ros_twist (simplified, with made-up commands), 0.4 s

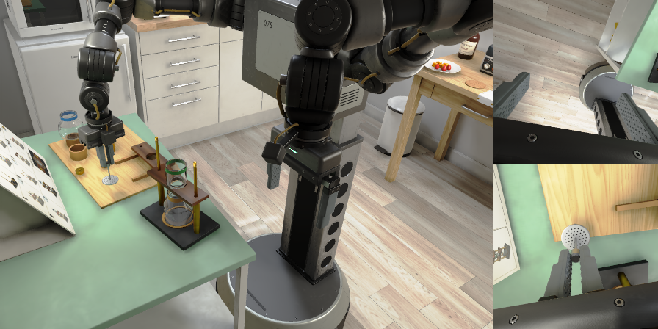R 577 -207 135, 0 1 -100, -99 -15 0, 12. L 472 430 380, 0 0 -100, 0 -100 0, 110. Base. Camera 881 794 820, -52 -64 -57, -79 61 5

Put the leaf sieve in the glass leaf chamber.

right_twist: {linear: {x: -0.011, y: 0.181, z: 0.152}, angular: {x: 0.00, y: 0.00, z: 0.00}}
right_gripper: {position: 0.000}
left_twist: {linear: {x: 0.000, y: 0.000, z: 0.000}, angular: {x: 0.00, y: 0.00, z: 0.00}}
left_gripper: {position: 0.110}
cmd_vel: {linear: {x: 0.000, y: 0.000}, angular: {z: 0.000}}
